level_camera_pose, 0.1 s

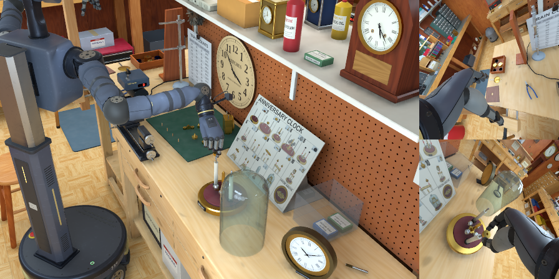R 27 918 1348, 1 100 -2, 37 -2 -93, 8, tips 15 31 124, 15 62 126, 7 45 63, -10 43 56, -22 42 50. L -582 655 2196, 0 100 0, -48 0 -88, 96, tips 15 12 123, 21 -106 124, 4 -106 125, -13 -107 122, -28 -104 102. Base. Camera 1111, 0 54 84, 100 0 0
R507730587501600498537498407008t500500500i500500500m500500500r500500500l500500500 L355664799500600500452500412096t500500500i500500500m500500500r500500500l500500500 B500500500

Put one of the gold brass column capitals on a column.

R507730587501600498537498407000t501514496i502486496m500499500l501499501
